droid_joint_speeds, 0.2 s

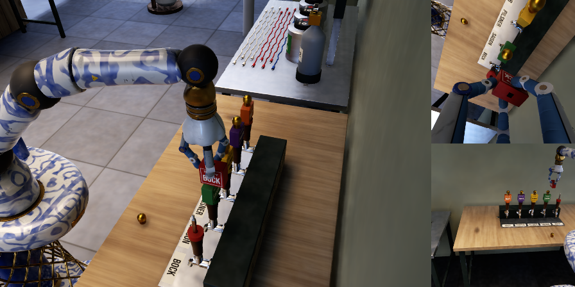R joints -5 40 15 48 -9 92 14, 617 114 383, 1 1 -100, 100 2 1, 30, tips 0 -21 146, 20 13 146, -21 13 146. Torso joints 571. Base. Camera 854 -404 941, -29 70 -66, 94 35 -4

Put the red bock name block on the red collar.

[0.14, -0.06, 0.11, 0.15, -0.05, -0.07, -0.70, 0.89, 0.000, 0.000, 0.000, 0.000, 0.000, 0.000, 0.000, 0.000, 0.000, 0.000, 0.000, 0.000, 0.00]
